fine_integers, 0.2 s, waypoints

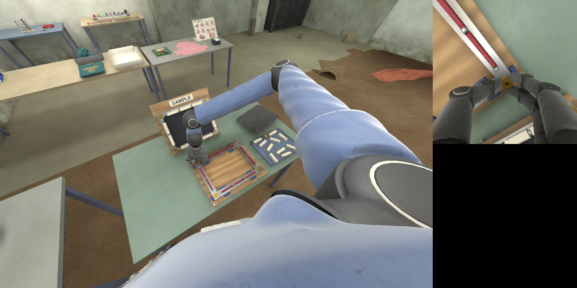R 609 -107 60, 6 3 -100, 53 84 6, 12, tips 0 -17 176, 15 18 177, -15 17 178. Base. Camera 126 -35 872, 56 -24 -80, -39 -92 0
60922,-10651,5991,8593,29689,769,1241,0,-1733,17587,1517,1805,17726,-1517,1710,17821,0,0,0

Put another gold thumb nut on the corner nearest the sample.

60836,-10672,5615,8659,29677,776,0,0,-668,17169,1517,1077,17469,-1517,764,17456,5,-7,1
